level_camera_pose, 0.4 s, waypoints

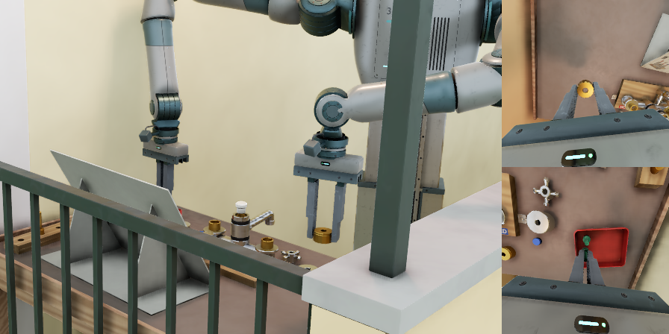R -205 639 1944, 0 100 -1, -77 0 64, 8. L 169 528 1442, 0 100 0, -93 0 37, 39. Base. Camera 701, 1 26 96, 100 -4 0
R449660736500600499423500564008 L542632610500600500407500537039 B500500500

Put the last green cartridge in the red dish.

R449663736500600500423500564023 L542632610500600500407500537026
